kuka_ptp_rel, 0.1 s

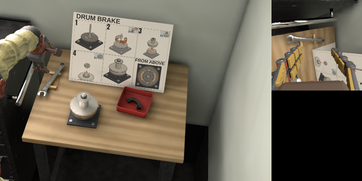R joints -23 -3 31 94 0 28 -85, 625 260 199, 48 21 -86, 82 25 52, 80. Torso joints 100. Base. Camera -323 -588 1447, 60 28 -75, 49 -87 7

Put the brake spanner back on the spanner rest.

PTP_REL {A1 -0.18, A2 -0.06, A3 -0.01, A4 0.06, A5 -0.75, A6 -0.14, A7 1.03}
GRIP(79.5)
